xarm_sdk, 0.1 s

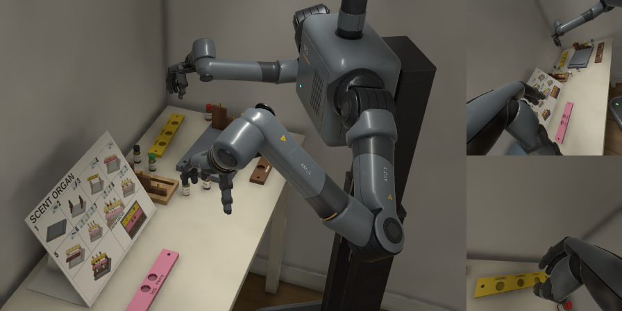R 412 -526 212, 8 2 -100, 47 -88 2, 26, tips 17 26 124, 25 68 125, 6 68 125, -14 68 121. L 431 303 455, 1 0 -100, -36 93 -1, 96, tips 17 13 122, 29 -106 123, 6 -107 125, -18 -107 121. Base. Camera 617 1311 1308, -18 -79 -59, -98 19 4
right.set_servo_cartesian([412.1, -526.3, 212.1, 178.9, -4.8, 27.9])
right.set_gripper_position(226)
right.move_thumb(16.8, 25.8, 123.8)
right.move_index(25.4, 68.0, 125.1)
right.move_middle(5.6, 67.8, 124.7)
right.move_ring(-14.5, 68.2, 120.6)
left.set_servo_cartesian([431.0, 303.1, 455.0, -179.6, 0.3, -158.7])
left.set_gripper_position(850)
left.move_thumb(17.0, 12.7, 122.0)
left.move_index(29.1, -106.0, 123.5)
left.move_middle(5.6, -106.9, 124.6)
left.move_ring(-18.0, -107.0, 121.0)
base.move(0.0, 0.0, 0.0)

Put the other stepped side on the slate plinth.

right.set_servo_cartesian([448.7, -505.8, 211.0, 177.8, -4.8, 44.5])
right.set_gripper_position(229)
right.move_thumb(16.9, 26.0, 123.9)
right.move_index(25.8, 68.0, 125.1)
right.move_middle(5.6, 67.2, 124.8)
right.move_ring(-14.7, 68.2, 120.6)
left.set_servo_cartesian([431.4, 303.0, 454.9, -179.6, 0.3, -158.7])
base.move(0.1, 0.0, 0.0)
